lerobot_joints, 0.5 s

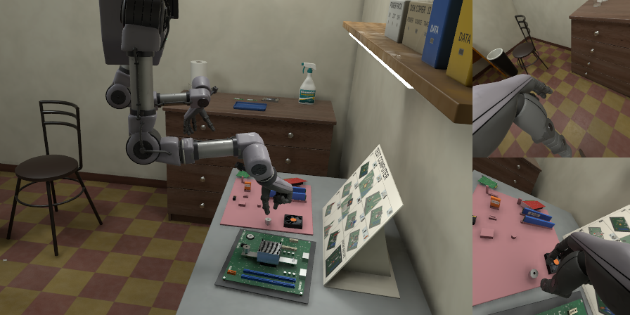R joints -7 4 102 27 -65 -40, 417 -228 73, 0 0 -100, 80 59 0, 16, tips 15 24 124, 22 68 126, 5 44 74, -11 40 66, -27 38 60. L joints -29 -2 123 -27 -100 139, 219 359 139, 39 3 -92, 69 -67 27, 96, tips 15 12 123, 26 -105 124, 5 -106 125, -16 -106 122, -40 -102 103. Torso joints 618. Base. Camera 143 -1356 713, 12 92 -38, 99 -11 4
{"right_j1.pos": -6.9, "right_j2.pos": 4.1, "right_j3.pos": 101.9, "right_j4.pos": 27.0, "right_j5.pos": -65.5, "right_j6.pos": -39.5, "right_grip.pos": 17, "right_thumb_x.pos": 15.1, "right_thumb_y.pos": 24.5, "right_thumb_z.pos": 124.3, "right_index_x.pos": 22.4, "right_index_y.pos": 68.3, "right_index_z.pos": 125.9, "right_middle_x.pos": 5.0, "right_middle_y.pos": 43.5, "right_middle_z.pos": 74.0, "right_ring_x.pos": -11.3, "right_ring_y.pos": 40.3, "right_ring_z.pos": 65.9, "right_little_x.pos": -27.1, "right_little_y.pos": 37.9, "right_little_z.pos": 59.7, "left_j1.pos": -29.0, "left_j2.pos": -1.8, "left_j3.pos": 123.1, "left_j4.pos": -27.1, "left_j5.pos": -99.5, "left_j6.pos": 139.5, "left_grip.pos": 100, "left_thumb_x.pos": 15.0, "left_thumb_y.pos": 12.0, "left_thumb_z.pos": 123.1, "left_index_x.pos": 25.9, "left_index_y.pos": -105.4, "left_index_z.pos": 124.4, "left_middle_x.pos": 5.0, "left_middle_y.pos": -106.2, "left_middle_z.pos": 125.3, "left_ring_x.pos": -16.1, "left_ring_y.pos": -106.4, "left_ring_z.pos": 121.7, "left_little_x.pos": -39.7, "left_little_y.pos": -102.0, "left_little_z.pos": 103.2, "t1.pos": 617.6, "forward.pos": 0.0, "left.pos": 0.0, "turn_left.pos": 0.0}

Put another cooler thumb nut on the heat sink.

{"right_j1.pos": -7.2, "right_j2.pos": 2.2, "right_j3.pos": 96.4, "right_j4.pos": 26.5, "right_j5.pos": -60.4, "right_j6.pos": -42.7, "right_grip.pos": 18, "right_thumb_x.pos": 15.2, "right_thumb_y.pos": 23.8, "right_thumb_z.pos": 124.4, "right_index_x.pos": 22.5, "right_index_y.pos": 68.4, "right_index_z.pos": 125.9, "right_middle_x.pos": 5.0, "right_middle_y.pos": 43.5, "right_middle_z.pos": 73.8, "right_ring_x.pos": -10.8, "right_ring_y.pos": 40.4, "right_ring_z.pos": 66.0, "right_little_x.pos": -26.9, "right_little_y.pos": 38.0, "right_little_z.pos": 59.7, "left_j1.pos": -29.0, "left_j2.pos": -1.8, "left_j3.pos": 123.1, "left_j4.pos": -27.1, "left_j5.pos": -99.5, "left_j6.pos": 139.5, "left_grip.pos": 100, "left_thumb_x.pos": 15.0, "left_thumb_y.pos": 11.9, "left_thumb_z.pos": 123.1, "left_index_x.pos": 25.9, "left_index_y.pos": -105.4, "left_index_z.pos": 124.4, "left_middle_x.pos": 5.0, "left_middle_y.pos": -106.2, "left_middle_z.pos": 125.3, "left_ring_x.pos": -16.1, "left_ring_y.pos": -106.4, "left_ring_z.pos": 121.6, "left_little_x.pos": -39.7, "left_little_y.pos": -102.0, "left_little_z.pos": 103.2, "t1.pos": 617.6, "forward.pos": 0.0, "left.pos": 0.0, "turn_left.pos": 0.0}
